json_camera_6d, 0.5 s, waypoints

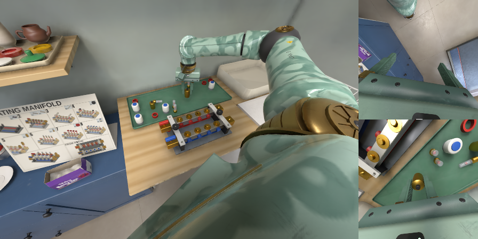R 42 -147 641, 2 65 76, -99 -8 10, 29. L -446 395 45, -1 64 76, -31 73 -61, 110. Base. Head -42 50. Camera 1411, 0 -64 -77
{"right": {"position": [0.042, -0.147, 0.641], "rotation": [-0.131, 0.758, -0.639, -0.991, -0.084, 0.103], "gripper": 0.029}, "left": {"position": [-0.446, 0.395, 0.045], "rotation": [0.951, 0.242, -0.193, -0.309, 0.726, -0.614], "gripper": 0.110}, "base": [0.000, 0.000, 0.000], "head": [-0.732, 0.872]}

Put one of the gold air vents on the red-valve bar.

{"right": {"position": [0.158, -0.117, 0.601], "rotation": [0.171, 0.746, -0.643, -0.985, 0.143, -0.096], "gripper": 0.024}, "left": {"position": [-0.446, 0.395, 0.045], "rotation": [0.951, 0.242, -0.193, -0.309, 0.726, -0.614], "gripper": 0.110}, "base": [0.000, 0.000, 0.000], "head": [-0.719, 0.866]}
